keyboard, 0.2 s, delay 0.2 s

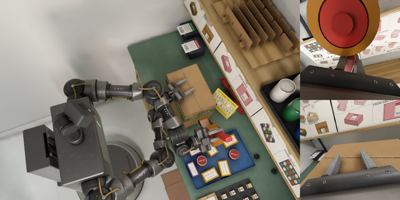R 184 1295 660, 80 19 57, 58 0 -81, 60. L 311 1197 350, 94 0 33, -28 -51 81, 22. Base. Camera 1535, -2 91 40, 100 3 0

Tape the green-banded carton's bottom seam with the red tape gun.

L> x22
